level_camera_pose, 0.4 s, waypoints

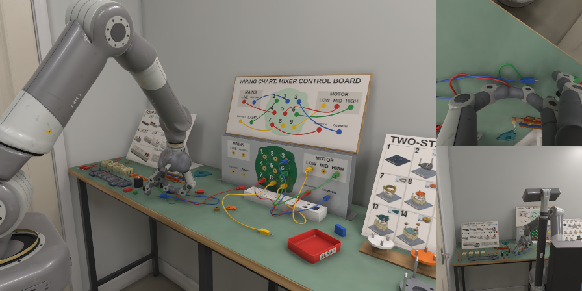R -159 390 975, -8 97 21, -94 -14 30, 0, tips 0 -11 158, 30 94 176, 0 8 160, -30 94 176. Base. Camera 416, 0 22 98, 100 1 0
R460597494492597521406486530000t500500500i500500500m500500500r500500500 B500500500

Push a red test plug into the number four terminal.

R460597494492598521406486530000t500508495m500487492
